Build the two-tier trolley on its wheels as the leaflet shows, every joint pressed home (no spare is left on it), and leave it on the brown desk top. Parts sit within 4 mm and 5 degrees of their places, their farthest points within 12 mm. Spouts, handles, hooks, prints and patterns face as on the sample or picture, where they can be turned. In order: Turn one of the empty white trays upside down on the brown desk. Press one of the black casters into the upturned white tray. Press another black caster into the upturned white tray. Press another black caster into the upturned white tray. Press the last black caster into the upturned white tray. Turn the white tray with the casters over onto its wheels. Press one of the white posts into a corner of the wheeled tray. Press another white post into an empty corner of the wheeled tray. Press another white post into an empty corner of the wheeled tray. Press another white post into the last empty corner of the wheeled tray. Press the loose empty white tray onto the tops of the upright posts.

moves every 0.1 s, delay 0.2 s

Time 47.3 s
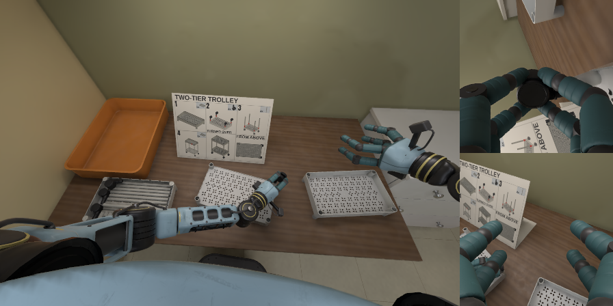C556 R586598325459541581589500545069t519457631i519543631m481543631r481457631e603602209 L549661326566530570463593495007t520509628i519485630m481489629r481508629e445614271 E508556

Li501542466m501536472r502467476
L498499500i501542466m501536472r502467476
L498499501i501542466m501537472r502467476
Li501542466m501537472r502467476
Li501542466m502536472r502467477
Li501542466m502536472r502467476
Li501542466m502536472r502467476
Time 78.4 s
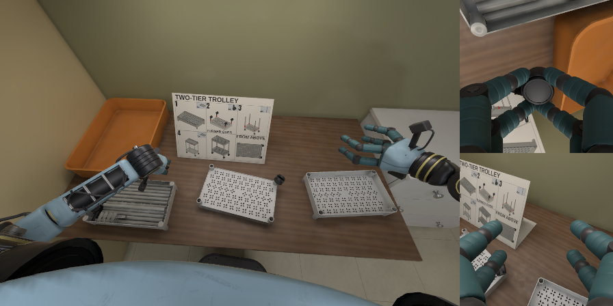C556 R587598325459541581589500545069t519457631i519543631m481543631r481457631e603602209 L435648335474584548409462518011t520514629i519486630m481493629r481507628e393597255 E508556

L539504505510517512500i502542466m502531478r502471480
L537506505510518513500i502542466m502531478r502471481
L536506505510518513500i502542465m502531477r502471480
L535507505510517513500i502542465m502531478r502471480
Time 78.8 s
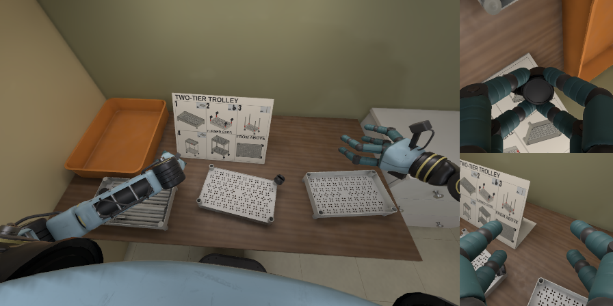C556 R587598325459541581589500545069t519457631i519543631m481543631r481457631e603602209 L446649337472575560420448528011t520514629i519486630m481493629r481507628e400602258 E508556

L535507505510517513500i502542465m502531478r502471480
L535507505510517513500i502542465m502531478r502471480
L535506505510517514500i502542465m502531478r502471480
L535506506510517514500i502542465m502531478r502471480
